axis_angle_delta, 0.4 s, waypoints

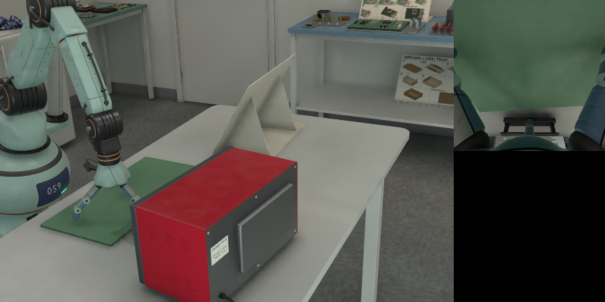R 396 -156 764, 0 0 -100, 62 78 0, 142, tips 0 -109 127, 95 55 129, -95 55 129. Base. Camera 1295 -1247 1520, -42 82 -40, 90 43 -5

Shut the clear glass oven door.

position: 1.2 -0.2 1.3; rotation: -0.16 -0.99 0.00 4.1; thumb: 0.0 -0.1 -0.1; index: 0.0 0.0 0.0; middle: -0.1 0.0 -0.1
base: 0.0 0.0 0.0
